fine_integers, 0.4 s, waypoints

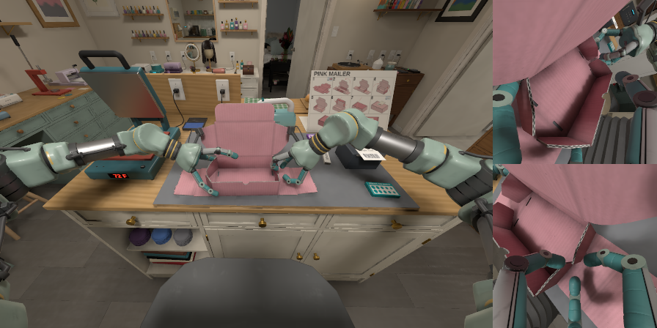R 524 -108 915, 17 54 -82, 15 -84 -52, 32, tips 0 -24 133, 22 10 134, -21 12 133. L 512 88 932, 6 -84 -53, -6 -54 84, 142, tips 0 75 147, 71 -41 144, -73 -37 144. Base. Head 1 41. Camera 109 2 1310, 75 1 -66, 2 -100 0
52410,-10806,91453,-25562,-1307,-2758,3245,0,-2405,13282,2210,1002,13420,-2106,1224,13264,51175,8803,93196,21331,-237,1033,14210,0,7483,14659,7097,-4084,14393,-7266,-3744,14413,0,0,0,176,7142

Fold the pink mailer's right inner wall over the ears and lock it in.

52531,-18552,91681,-27929,-696,-767,3074,0,-2305,13282,2010,1102,13320,-2006,1124,13264,51111,8701,92664,21283,-174,937,12803,0,7511,14619,1105,-4147,14298,-1185,-4030,14331,0,0,0,182,7141
